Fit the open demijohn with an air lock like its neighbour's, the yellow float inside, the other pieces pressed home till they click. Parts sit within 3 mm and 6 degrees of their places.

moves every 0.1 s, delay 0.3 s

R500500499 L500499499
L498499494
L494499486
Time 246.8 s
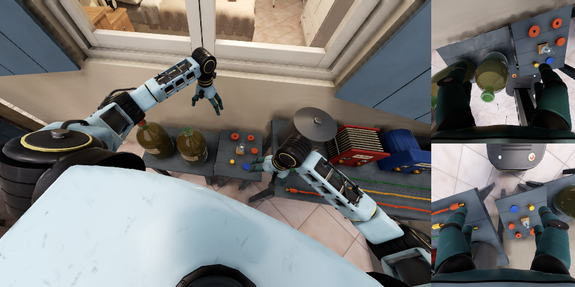C563 R552641284500600500409500542112t519434631i519566631m481566631r481434631e602595226 L490633363500600500591500458111t519566631i519434631m481434631r481566631e432584314

L489499475
L483499465
L480500455
L477500448
L475500444
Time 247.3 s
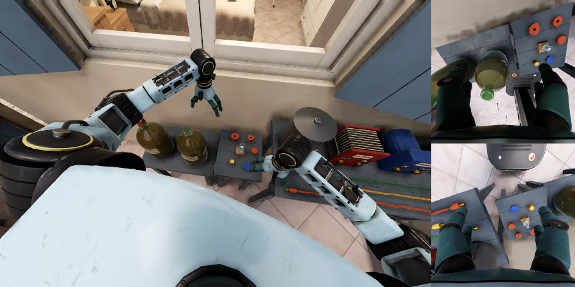C563 R552641284500600500409500542112t519434631i519566631m481566631r481434631e602595226 L488633359500600500591500458111t519566631i519434631m481434631r481566631e426585312

L474499443
L475499445
L477500449e464482481
L482500457
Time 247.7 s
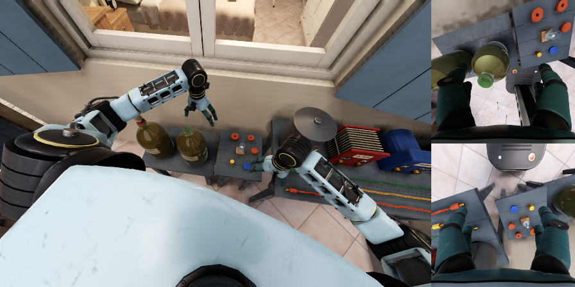C563 R552641284500600500409500542112t519434631i519566631m481566631r481434631e602595227 L481633344500600501591500458111t519566631i519434631m481434631r481566631e413584305

L486500467
L491500478
hold
hold
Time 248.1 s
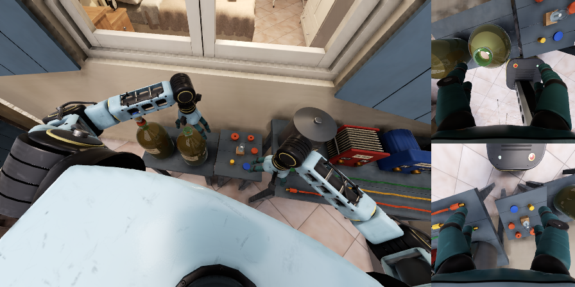C563 R552642284500600500409500542112t519434631i519566631m481566631r481434631e602595227 L474633329500600501591500458111t519566631i519434631m481434631r481566631e403579299

hold
R500499499
L500499499
hold
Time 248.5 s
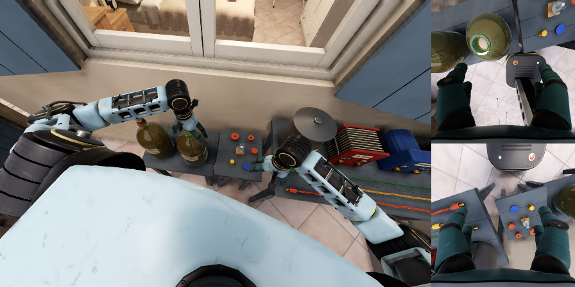C563 R552642284500600500409500542112t519434631i519566631m481566631r481434631e602595227 L473633325500600500591500458111t519566631i519434631m481434631r481566631e401578298

hold
hold
L500499498
hold
hold
L500499499
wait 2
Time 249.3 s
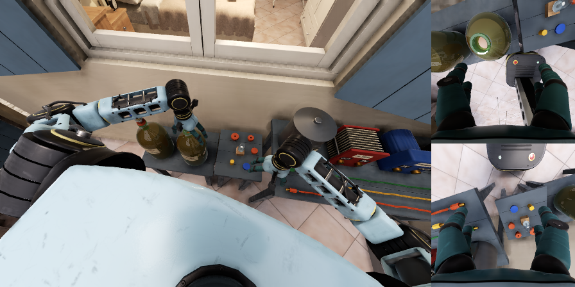C563 R552641284500600500409500542112t519434631i519566631m481566631r481434631e602595227 L473633325500600500591500458111t519566631i519434631m481434631r481566631e401578298

B500500501
B500503509
B499508523
B498513539
B497517552
B496521564
B495524572
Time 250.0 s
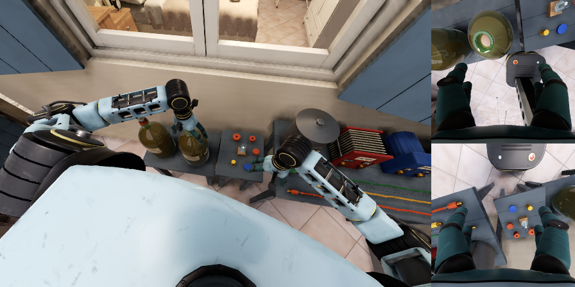C563 R551642284500600500409500542112t519434631i519566631m481566631r481434631e600595229 L472632325500600500591500458111t519566631i519434631m481434631r481566631e398578297

B495526576
B495526576
B495524574
B495522568
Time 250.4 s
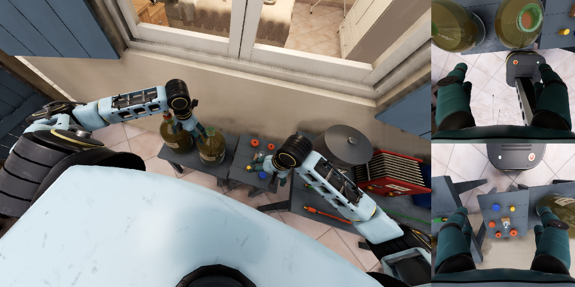C563 R552641284500600500409500542112t519434631i519566631m481566631r481434631e600595230 L473633324500600500591500458111t519566631i519434631m481434631r481566631e397578296

B496519558
B497515544
B498510530
B499504514
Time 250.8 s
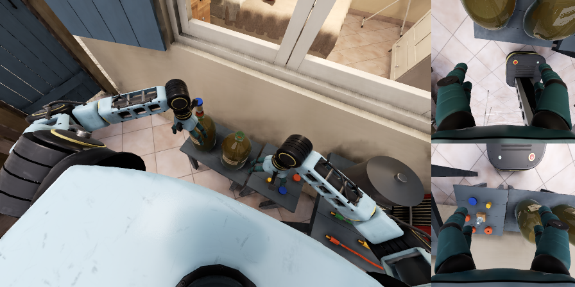C563 R552641284500600500409500542112t519434631i519566631m481566631r481434631e601595229 L473633324500600500591500458111t519566631i519434631m481434631r481566631e399578296

hold
hold
hold
hold
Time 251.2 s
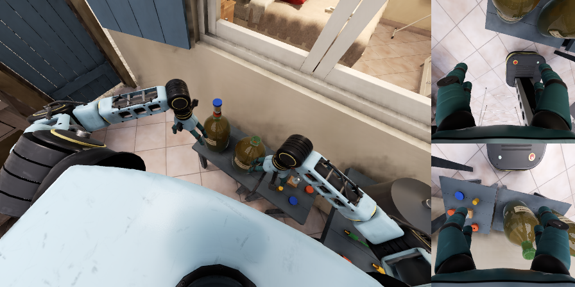C563 R552641284500600500409500542112t519434631i519566631m481566631r481434631e603595226 L473633324500600500591500458111t519566631i519434631m481434631r481566631e402578298

hold
hold
hold
R510500501500499500500t500504500i500496500m500496500r500504500
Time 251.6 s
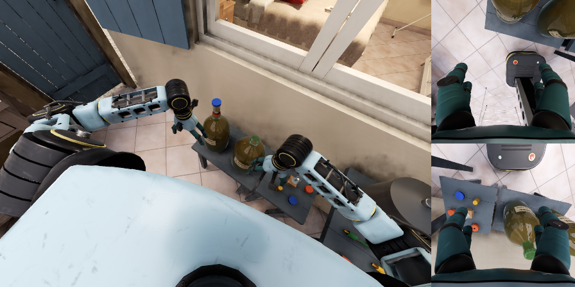C563 R552641284500600500409500542112t519434631i519566631m481566631r481434631e602595227 L473633325500600500591500458111t519566631i519434631m481434631r481566631e401578298

R520500503t500512500i500488500m500488500r500512500
R534499506500497500500t500512500
R546499508500497500500t500511500i500489500m500489500r500511500
R556499510501496500500t500511500i500490500m500490500r500510500
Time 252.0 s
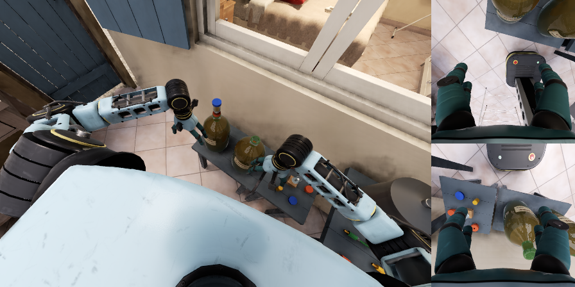C563 R553642284500600500409500541111t519437631i519564631m481564631r481436631e603594226 L473633325500600500591500458111t519566631i519434631m481434631r481566631e401578298

R562500511500496500500t500511500i500489500m500489500r500511500
R565500512500496500500t500511500i500489500m500489500r500511500
R567500512500496500500t500511500i500490500m500490500r500510500
R567500512501496500500t500511500i500489500m500489500r500511500
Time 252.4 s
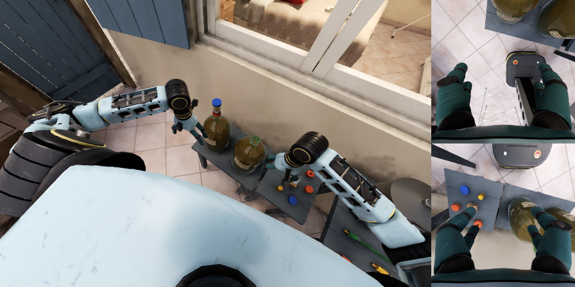C563 R567641287500600500408500538082t519452632i519550632m481550632r481450632e609589222 L473633325500600500591500458111t519566631i519434631m481434631r481566631e401578298

R568500512501496499500t500511500i500489500m500489500r500511500
R567501512501496499500t500505500i500490500m500490500r500510500
R567501512501496499500t500504499i500495499m500495499r500505499
R567502512500496499500
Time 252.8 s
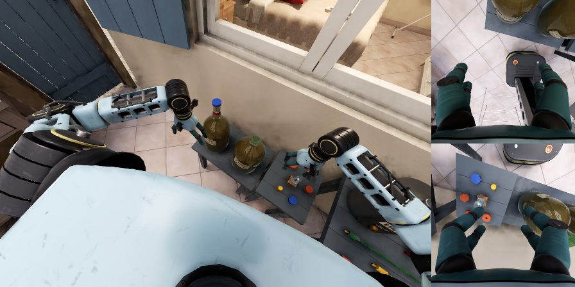C563 R588642291499600500406499534056t519466632i519538632m481538632r481462632e613583218 L473633325500600500591500458111t519566631i519434631m481434631r481566631e401578298

R568503513501496499500t500506499i500493499m500493499r500507499
R567504513500495499500t500500501i500499500m500499500r500501500
R566504512501495499500t500503499i500494499m500494499r500506499
R561505511501496499500t500498500i500501500m500501500r500499500
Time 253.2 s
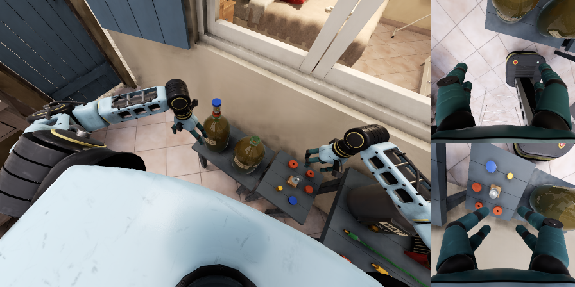C563 R609642295499600500404499530044t519471631i519531631m481531631r481469631e615580220 L473633325500600500591500458111t519566631i519434631m481434631r481566631e401578298

R554505510501496499500
R542504508
R530503506500498499500
R516502503
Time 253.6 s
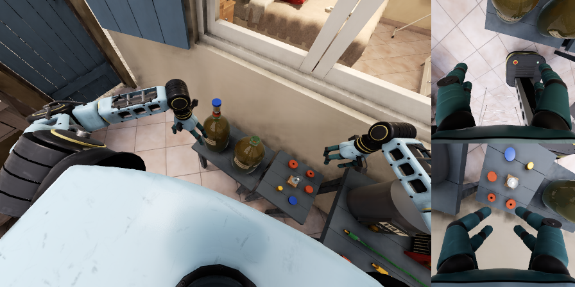C563 R630644299499600500403499525038t519473630i519527630m481527630r481473631e614579225 L473633325500600500591500458111t519566631i519434631m481434631r481566631e401578298

R507501501500499499500
hold
hold
hold
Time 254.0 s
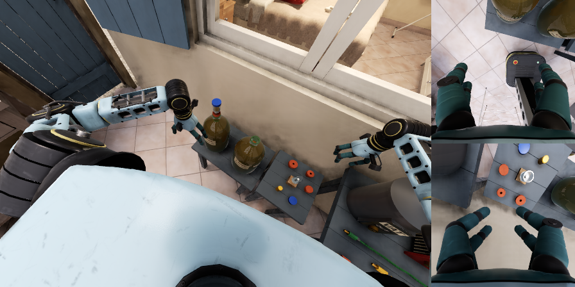C563 R640645301499600500403499523041t519471631i519529631m481529631r481471631e613578230 L473633324500600500591500458111t519566631i519434631m481434631r481566631e401578298

hold
hold
R499499499
hold
R499499498
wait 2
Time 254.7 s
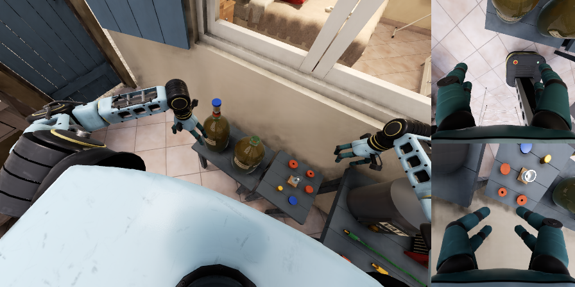C563 R640645301500600500402500522041t519471631i519529631m481529631r481471631e613578230 L473633325500600500591500458111t519566631i519434631m481434631r481566631e401578298

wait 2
R499502499 L499502499
R499506499e500506501 L499507499e501508500
R499513499e500513501 L499514499e501515500
R500520500e500521501 L500520499e501523501
R500526500e500527502 L500526500e501528501
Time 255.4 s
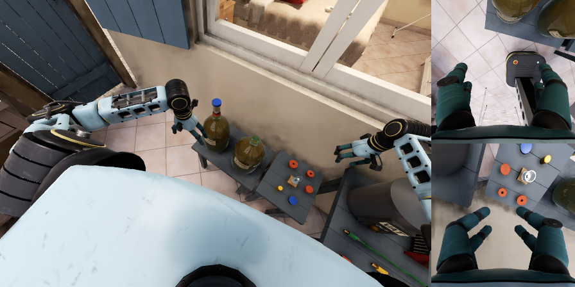C563 R640646301500600500402500522041t519471631i519529631m481529631r481471631e613578230 L473633325500600500591500458111t519566631i519434631m481434631r481566631e401578298

R500532500e499531502 L500532500e501531500
R499535499e498532502 L499536499e501533499
R499534499e498531502 L499535499e501532499
R499531499e499530502 L500532499e501531500
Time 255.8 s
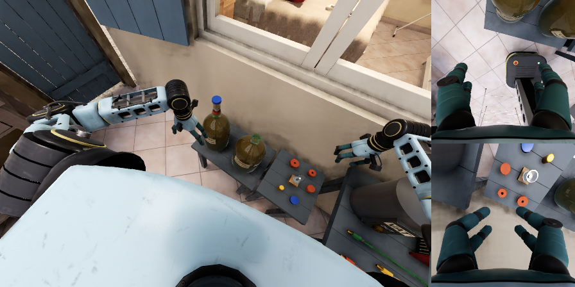C563 R640646301500600500402500522041t519471631i519529631m481529631r481471631e613579230 L473633325500600500591500458111t519566631i519434631m481434631r481566631e401579298

R500529499e499530501 L500529499e501530500
R500527499e500529501 L500527499e501530501
R500529499e499530501 L500529499e501530500
R499528499e500529501 L499528499e501530500
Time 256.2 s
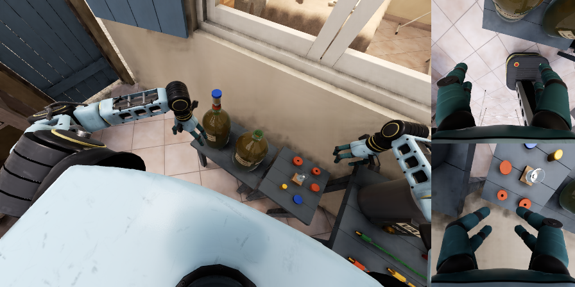C563 R640647301500600500402500522041t519471631i519529631m481529631r481471631e613579230 L473635325500600500591500458111t519566631i519434631m481434631r481566631e401579298

R499529499e499530501 L499529499e501530500
R499529499e499529501 L499529499e501530500
R500527499e500529501 L500528499e501529501
R500529499e500529501 L500529500e501530501
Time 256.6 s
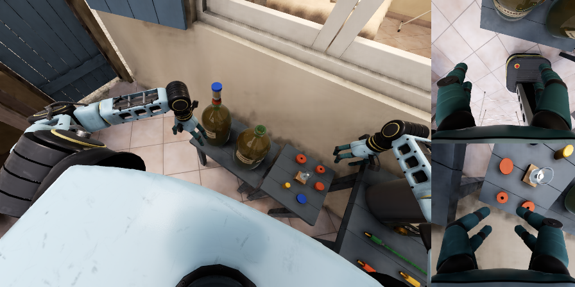C563 R640647301500600500402500522041t519471631i519529631m481529631r481471631e613579230 L473634325500600500591500458111t519566631i519434631m481434631r481566631e401579298

R500528499e500530501 L500529500e501530501
R499529499e499530501 L499529499e501531500
R499528499e499529501 L499529499e501530500
R499527500e499528501 L499527499e501529500
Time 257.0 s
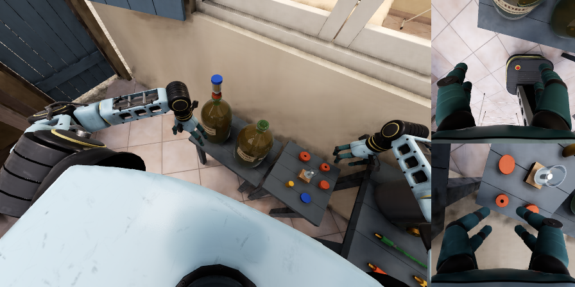C563 R640647301500600500402500522041t519471631i519529631m481529631r481471631e613579230 L473634325500600500591500458111t519566631i519434631m481434631r481566631e401579298

R500526500e500528501 L500527499e501528501
R500526500e500529501 L500526499e501529501
R500524499e501529500 L500525499e501529501
R499520499e501525499 L500520500e500526501
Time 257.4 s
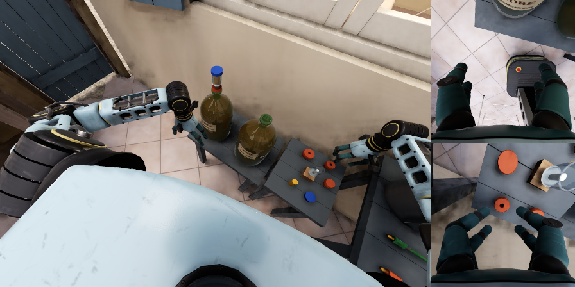C563 R640647301500600500402500522041t519471631i519529631m481529631r481471631e613579230 L473634325500600500591500458111t519566631i519434631m481434631r481566631e401579298

R499514499e501518500 L499514500e500518501
hold
hold
hold
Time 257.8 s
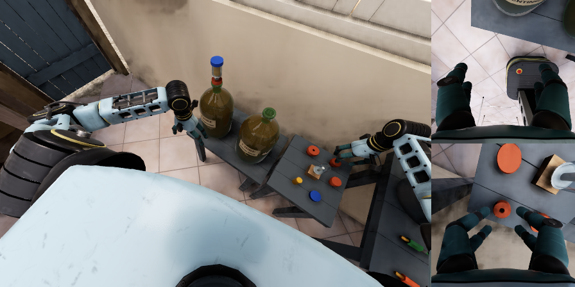C563 R640645301500600500402500522041t519471631i519529631m481529631r481471631e614578230 L473633325500600500591500458111t519566631i519434631m481434631r481566631e401578298

hold
R501512499
R503522499500500499500 L500500499
R503528499
R502525499
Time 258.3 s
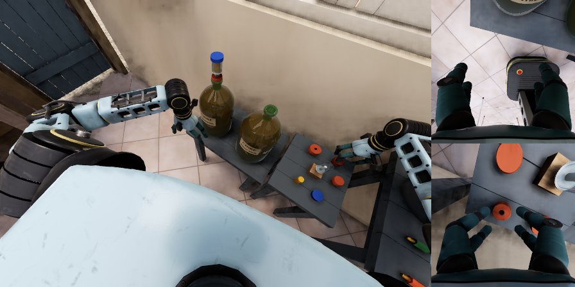C563 R640645301500600500402500522041t519471631i519529631m481529631r481471631e614578230 L473632325500600500591500458111t519566631i519434631m481434631r481566631e401577298

R500517499
hold
hold
hold
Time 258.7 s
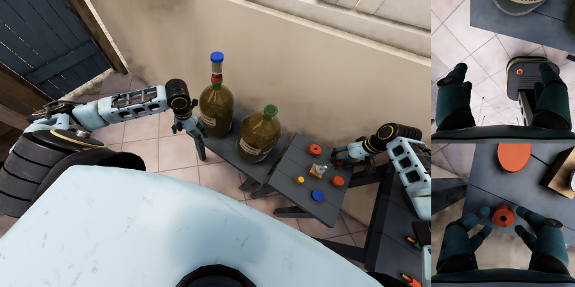C563 R641653301500600500402500522041t519471631i519529631m481529631r481471631e611580232 L473632325500600500591500458111t519566631i519434631m481434631r481566631e401577298

hold
Rt500504500i500496500m500496500r500504500
hold
Rt500504500i500496500m500496500r500504500
Rt500504500i500496500m500496500r500504500
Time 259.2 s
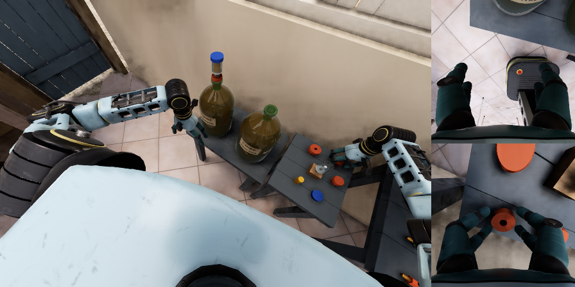C563 R641654301500600500402500522041t519472631i519529631m481529631r481471631e611580232 L473632325500600500591500458111t519566631i519434631m481434631r481566631e401577298

Rt500504500i500496500m500496500r500504500
Rt500504500i500496500m500496500r500504500
Rt500504500i500496500m500496500r500504500
Rt500504500i500496500m500496500r500504500
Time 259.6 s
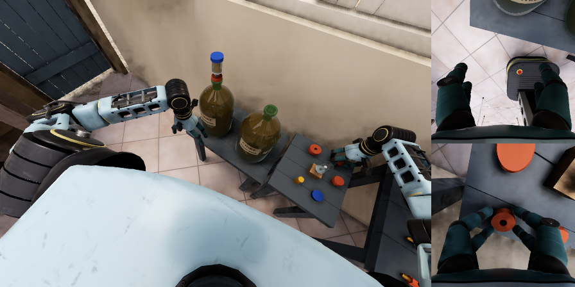C563 R641654301500600500402500522030t519478631i519523631m481523631r481477631e611580232 L473632325500600500591500458111t519566631i519434631m481434631r481566631e401577298

Rt500499500i500501500m500501500r500504500
Rt500503499i500494498m500494498r500506498
Rt500508497i500486495m500486495r500513495
Rt500511496i500483494m500483494r500516494
Rt500507498i500488496m500487496r500512496
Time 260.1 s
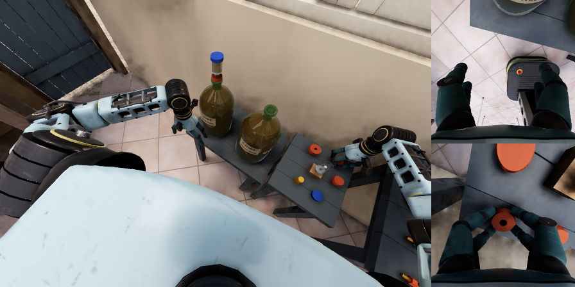C563 R641654301500600500402500522025t519480631i519521631m481521631r481480631e611580232 L473632325500600500591500458111t519566631i519434631m481434631r481566631e401577298

hold
Rr500512496
Rt500507498r500513496
hold
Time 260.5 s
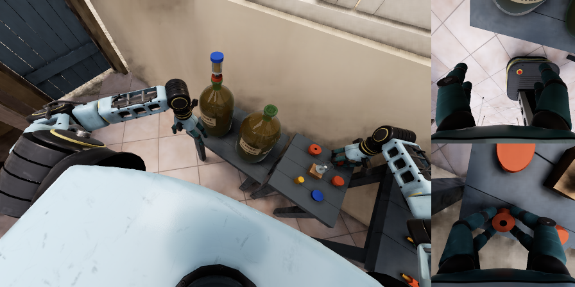C563 R641655301500600500402500522020t519482630i519518630m481519630r481481630e611580232 L473632325500600500591500458111t519566631i519434631m481434631r481566631e401577298

hold
R500492499
R499483499
R494472501i500488496m500488496r500513495
R487463503i500487496m500487496
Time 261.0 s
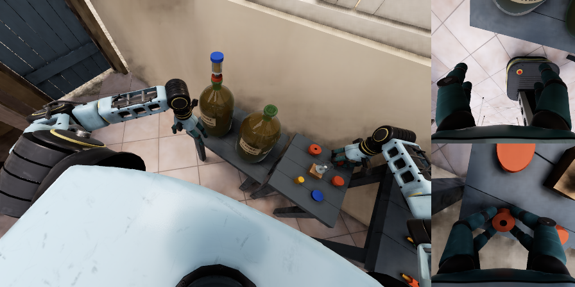C563 R640654301500600500402500522020t519483630i519519630m481519630r481482630e611580232 L473632325500600500591500458111t519566631i519434631m481434631r481566631e401577298

R474457507t499508497i500485495m500486495r500515494
R462453509t499510496i500483494m500484494r500517493
R452452512
R448451513
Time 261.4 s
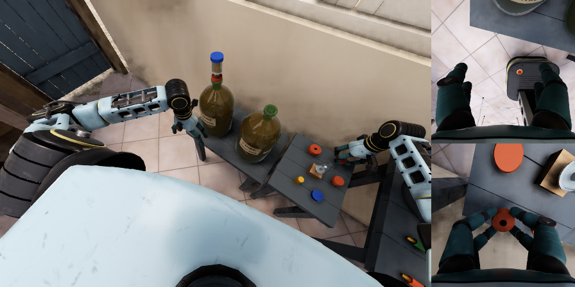C563 R637644302501600500402501522020t519483630i519518630m481518630r481482630e614578229 L473632325500600500591500458111t519566631i519434631m481434631r481566631e401577298

R446452514t500509497
R445453515
R444454515
R443455515
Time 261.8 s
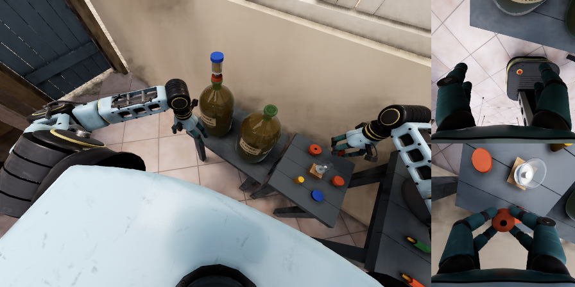C563 R622629306501600501402501522019t519483630i519518630m481518630r481482630e615576229 L473632325500600500591500458111t519566631i519434631m481434631r481566631e401578298

R442455515e491491528
R442456515e493482530
R442456515e494473532
R442456515e494465533
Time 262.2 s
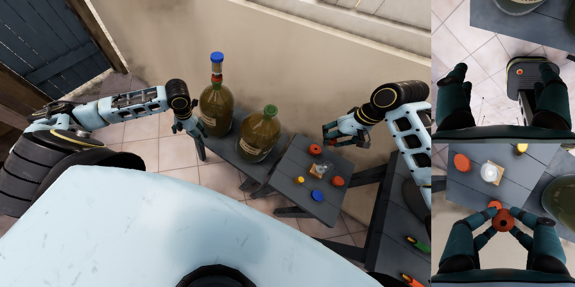C563 R605615311501600500402501522018t519483630i519518630m481517630r481482630e613575236 L473632325500600500591500458111t519566631i519434631m481434631r481566631e401578298

R442456515e492459534
R442457515e489455534
R442458515e484453535
R441458515e479455534
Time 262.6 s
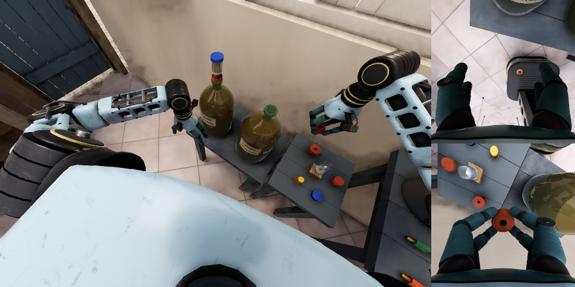C563 R587602316501600500402501522018t519483630i519518630m481517630r481482630e611565246 L473633325500600500591500458111t519566631i519434631m481434631r481566631e401578298

R441459515e474458534
R441460515e469461532
R444465514e467465529
R449470513e466472526
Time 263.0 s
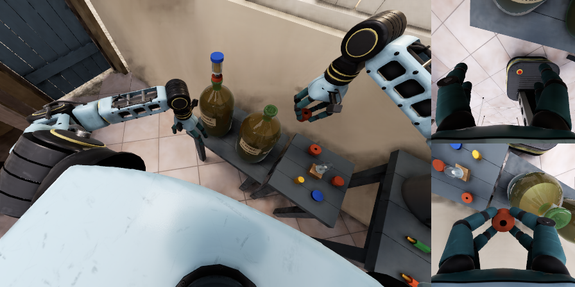C563 R568589321501600500402501522018t519483630i519518630m481517630r481482630e605551256 L473633324500600500591500458111t519566631i519434631m481434631r481566631e401578298

R459479510
R470487507
R483494503
R492497501
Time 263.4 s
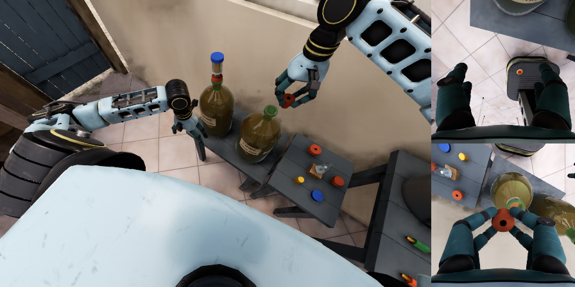C563 R552579326501600500402501522018t519483630i519518630m481517630r481482630e595541265 L473633324500600500591500458111t519566631i519434631m481434631r481566631e401578298

hold
hold
hold
hold
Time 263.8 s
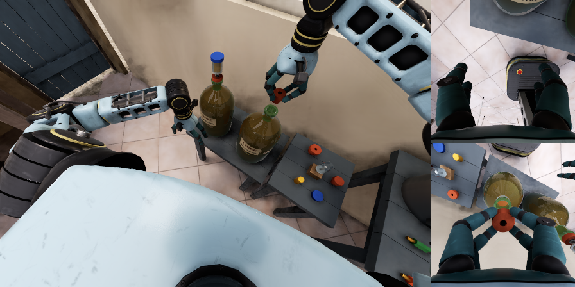C563 R547578327500600500402500522018t519483630i519518630m481517630r481482630e592540267 L473633324500600500591500458111t519566631i519434631m481434631r481566631e401578298

hold
R501500498
R502500498
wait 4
R501511499
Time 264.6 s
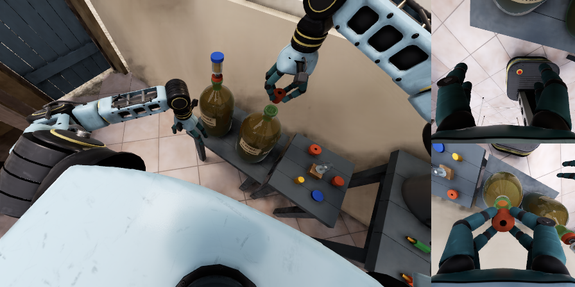C563 R548578327500600500402500522018t519483630i519518630m481517630r481482630e592540267 L473633324500600500591500458111t519566631i519434631m481434631r481566631e401577298

R502522499
R502529499
R501529499
R500525499
R500522498
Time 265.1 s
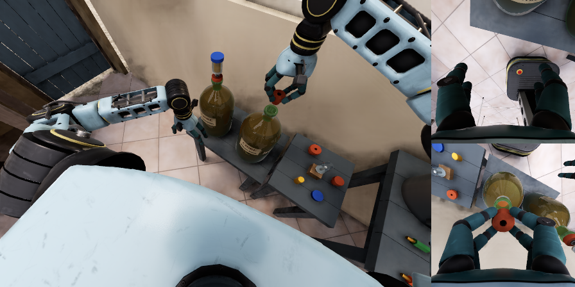C563 R548582327500600500402500522018t519483630i519518630m481517630r481482630e593543267 L473633324500600500591500458111t519566631i519434631m481434631r481566631e401577298

R500518499
R501515498
R500510499
hold
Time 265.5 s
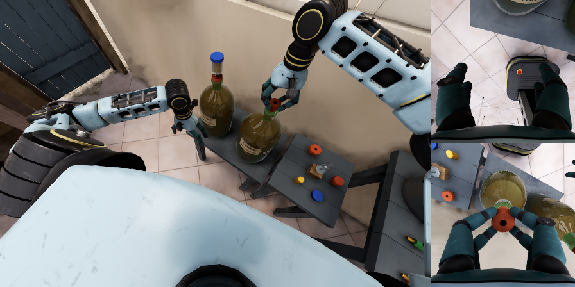C563 R548590327501600500402501522019t519483630i519518630m481518630r481482630e594547266 L473633324500600500591500458111t519566631i519434631m481434631r481566631e401577298

hold
hold
R501506499
R501510499t499509497i501483493m501484494r501516494
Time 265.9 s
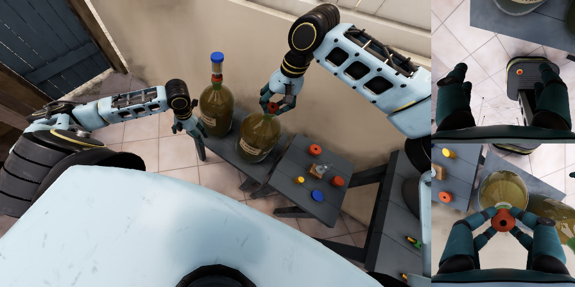C563 R548593327500600500402500522019t519483630i519518630m481518630r481482630e594548267 L473633325500600500591500458111t519566631i519434631m481434631r481566631e401577298

R501513499
R501516499i501484494m501484494r501516494
R501516499
R501514499
R501505499e501499499
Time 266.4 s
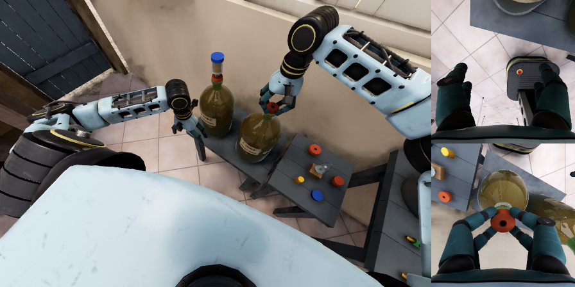C563 R548594327500600501402500522019t519482630i519517630m481517630r481482630e594549267 L473633325500600500591500458111t519566631i519434631m481434631r481566631e401578299

R501496499
R501495499
hold
hold
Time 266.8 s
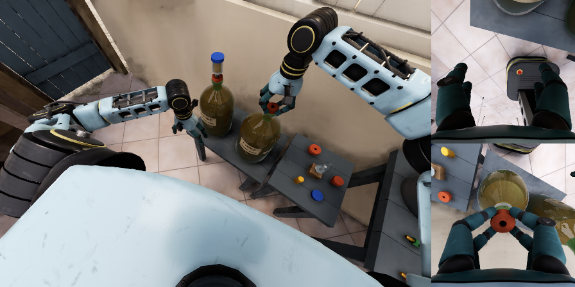C563 R548594327500600500402500522019t519482630i519518630m481518630r481482630e594548267 L473633325500600500591500458111t519566631i519434631m481434631r481566631e401578299

hold
hold
Rt499508497i500487495m500487495r500512495
Rt500503500i500496499m500496499r500504499
Rt500499500i500501500m500501500r500499500
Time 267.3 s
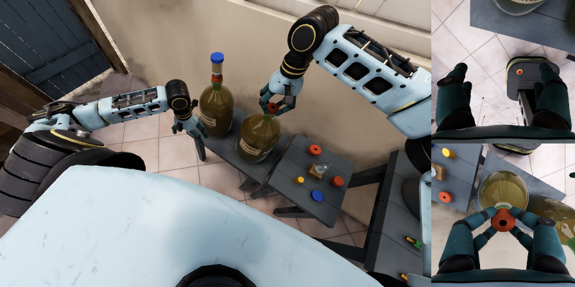C563 R548593327500600500402500522020t519482630i519519630m481518630r481482630e594548266 L473633324500600500591500458111t519566631i519434631m481434631r481566631e401578298

Rt500497500i500503500m500503500r500497500
Rt500495500i500505500m500505500r500495500
Rt499493500i500507500m500507500r500493500
Rt499494500i500507500r500493500
Ri500504500r500496500
R500499499t500498500i500501500
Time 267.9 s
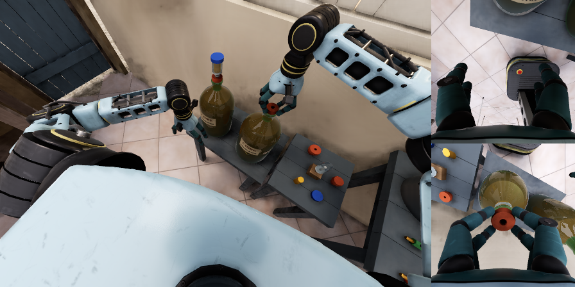C563 R548593327500600500402500522031t519477630i519524631m481523631r481477631e594548266 L473633324500600500591500458111t519566631i519434631m481434631r481566631e401578298

R500496499
R501492498
R507486495
R515482490t500500501
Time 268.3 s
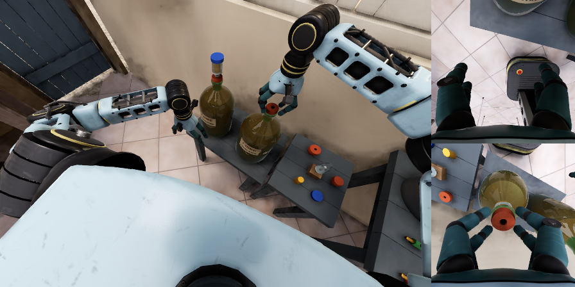C563 R548593327500600500402500522038t519473630i519527631m481527631r481473631e594548266 L473633324500600500591500458111t519566631i519434631m481434631r481566631e401578298

R529484483
R541489476
R551500470
R556509467e541507459
